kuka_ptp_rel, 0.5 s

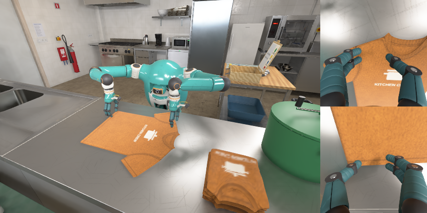R joints 101 71 -63 106 97 -95 59, 492 -211 37, 0 0 -100, 100 1 0, 56, tips 0 -37 145, 12 36 146, -12 36 146. L joints 105 72 -65 105 -81 96 59, 494 218 59, 0 0 -100, 100 1 0, 56, tips 0 37 146, 12 -36 147, -12 -36 147. Torso joints 410. Base. Camera 1237 402 576, -83 -30 -48, -34 94 -1

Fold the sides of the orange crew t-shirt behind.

R: PTP_REL {A1 -1.26, A2 -0.47, A3 -0.47, A4 0.24, A5 -1.25, A6 1.19, A7 0.20}
R: GRIP(55.9)
L: PTP_REL {A1 -2.68, A2 -0.57, A3 -0.95, A4 1.12, A5 -2.39, A6 -2.67, A7 0.65}
L: GRIP(56.1)
